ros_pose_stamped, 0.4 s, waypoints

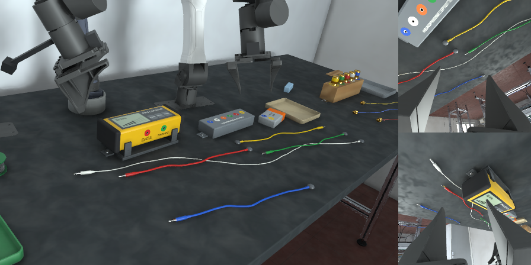R 244 -114 138, 22 44 -87, -91 42 -2, 67. L 320 314 151, 35 2 -94, 66 70 27, 75. Camera 915 -373 448, -67 59 -45, 59 79 15
right_pose: {position: {x: 0.2440, y: -0.1142, z: 0.1375}, orientation: {x: -0.524, y: 0.812, z: 0.132, w: 0.219}}
right_gripper: {position: 0.0671}
left_pose: {position: {x: 0.3197, y: 0.3138, z: 0.1511}, orientation: {x: 0.380, y: 0.907, z: 0.080, w: 0.161}}
left_gripper: {position: 0.0750}

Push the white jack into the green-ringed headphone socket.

right_pose: {position: {x: 0.2709, y: -0.1234, z: 0.1212}, orientation: {x: -0.541, y: 0.826, z: 0.108, w: 0.113}}
right_gripper: {position: 0.0223}
left_pose: {position: {x: 0.3197, y: 0.3137, z: 0.1511}, orientation: {x: 0.380, y: 0.907, z: 0.080, w: 0.161}}
